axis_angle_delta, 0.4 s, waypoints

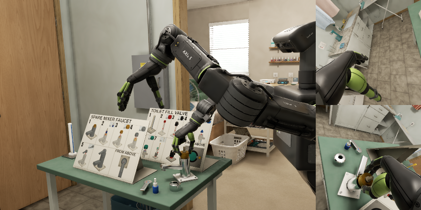R 455 -272 128, 1 0 -100, 97 22 1, 32, tips 13 23 124, 24 69 125, 5 70 126, -10 43 56, -22 42 51. L 568 161 421, 0 0 -100, -100 0 0, 96, tips 15 12 123, 21 -106 124, 4 -106 125, -13 -107 122, -28 -104 102. Base. Camera 420 1055 572, 11 -98 -16, -99 -10 -5

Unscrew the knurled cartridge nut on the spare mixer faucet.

right position: -0.1 0.0 -0.1; rotation: 0.08 0.03 -1.00 1.5; gripper: 3.8; thumb: 0.0 -0.4 0.0; index: -0.1 0.5 0.0; middle: 0.0 0.4 0.0; ring: -0.1 0.0 0.1; little: 0.0 0.0 0.0
left position: 0.0 0.0 0.0; rotation: -0.65 -0.76 -0.04 0.1
base: 0.0 0.0 0.0
